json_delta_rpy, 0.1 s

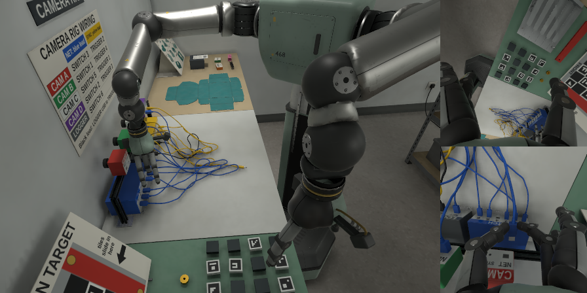R 569 -308 173, 0 0 -100, 58 81 0, 11, tips 0 -16 144, 23 78 145, 0 13 146, -23 78 145. L 622 278 337, 1 0 -100, 90 -43 1, 126, tips 0 76 145, 23 -101 131, 0 -74 146, -23 -103 129. Base. Camera 923 345 791, -59 -52 -62, -63 78 -5

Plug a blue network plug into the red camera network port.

{"right": {"position": {"x": 3.4, "y": -7.4, "z": 1.2}, "grip": 0.00}}
